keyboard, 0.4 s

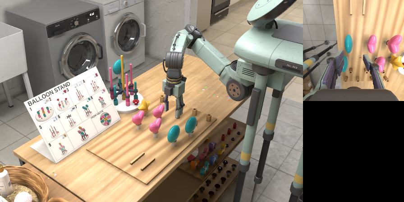R 89 877 1291, 0 100 1, -79 -1 62, 54. Base. Camera 1068, 0 54 84, 100 1 0

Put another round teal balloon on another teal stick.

> d5 f36 s21
